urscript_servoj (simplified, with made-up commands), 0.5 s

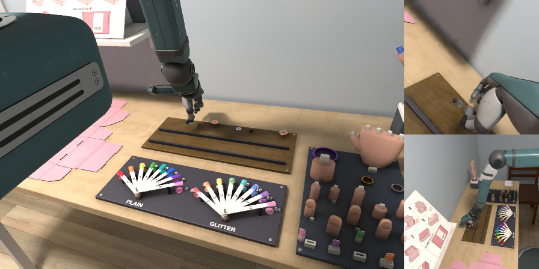R joints -5 80 86 -24 0, 640 61 831, 2 0 -100, 100 8 2, 11, tips 17 28 105, 18 64 107, 6 43 73. Torso joints 863. Base. Camera -45 -256 1273, 76 33 -56, 34 -93 -9
servoj([-0.0787, 1.3905, 1.5016, -0.4191, 0.0025])
rq_move(227)
set_thumb([0.017, 0.028, 0.105])
set_index([0.018, 0.064, 0.107])
set_middle([0.006, 0.043, 0.073])
set_torso([0.863])
set_base([0.000, 0.000, 0.0000])

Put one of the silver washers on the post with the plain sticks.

servoj([-0.0835, 1.4229, 1.4726, -0.4248, -0.0019])
rq_move(222)
set_thumb([0.018, 0.027, 0.106])
set_index([0.018, 0.066, 0.108])
set_middle([0.006, 0.043, 0.074])
set_base([0.000, 0.000, 0.0001])
